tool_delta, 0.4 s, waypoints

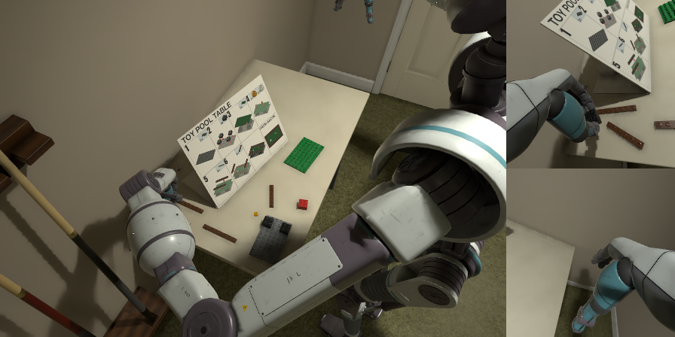R 385 754 1325, 0 100 0, -77 0 64, 119, tips 21 -14 152, 30 130 154, 6 130 155. L -279 1027 658, -2 100 0, -5 0 -100, 26, tips 22 -34 153, 29 -80 154, 6 -80 154. Camera 1866, 0 80 61, 100 0 0

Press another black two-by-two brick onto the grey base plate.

R500500500500500500500t500500500i500500500 L617597504501501518485t503474492i500517494m500509497
